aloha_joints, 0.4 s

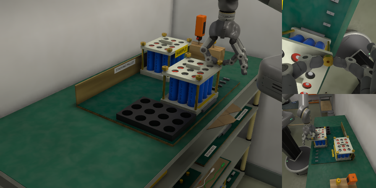R joints -60 65 -79 127 53 79 55, 479 -19 157, 0 0 -100, -75 -66 0, 17, tips 0 -23 157, 30 95 176, 0 17 159, -30 94 177. Torso joints 838. Base. Camera -393 843 623, 77 -45 -45, -50 -87 2
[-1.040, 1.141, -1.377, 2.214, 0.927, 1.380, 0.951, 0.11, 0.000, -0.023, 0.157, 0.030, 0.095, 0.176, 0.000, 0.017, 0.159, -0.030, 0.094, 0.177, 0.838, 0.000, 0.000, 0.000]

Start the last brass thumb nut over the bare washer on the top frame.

[-1.067, 1.311, -1.466, 2.216, 0.950, 1.594, 1.652, 0.02, 0.000, -0.020, 0.156, 0.030, 0.094, 0.176, 0.000, 0.012, 0.157, -0.030, 0.094, 0.177, 0.838, 0.000, 0.000, 0.000]
